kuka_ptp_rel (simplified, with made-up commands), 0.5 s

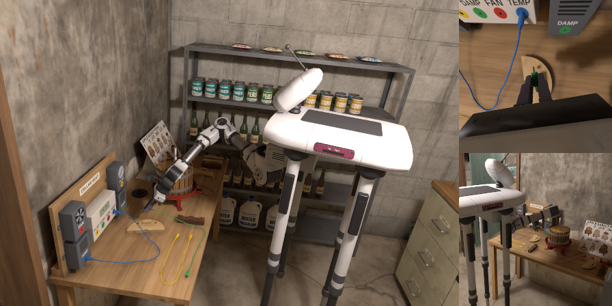R joints 33 108 -112 117 63 -43 -114, 746 219 110, 46 32 -83, 57 -82 1, 12. Torso joints 633. Base. Camera -39 1241 993, 33 -85 -41, -92 -39 9

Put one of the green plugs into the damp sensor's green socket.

PTP_REL {A1 -3.60, A2 -7.71, A3 -2.89, A4 -12.49, A5 -6.84, A6 -4.87, A7 10.00}
GRIP(0.4)
